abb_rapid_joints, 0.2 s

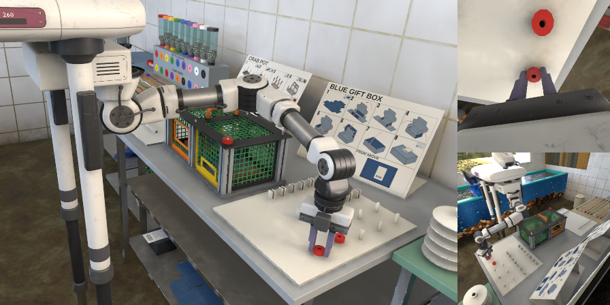R joints 14 98 101 88 81 80 -129, 551 -476 825, 0 0 -100, 49 -87 0, 27. Torso joints 584. Base. Camera -86 -980 1405, 52 75 -41, 83 -55 6
MoveAbsJ [14.2,98.3,101.2,87.5,81.2,79.6,-129.4], vmax, fine, tool0;
g_MoveTo 26.9;
Set_torso [583.9];
Set_base [0.0,0.0,0.0];

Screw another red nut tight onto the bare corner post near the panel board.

MoveAbsJ [13.7,100.0,99.8,87.8,79.7,81.1,-129.6], vmax, fine, tool0;
g_MoveTo 0.0;
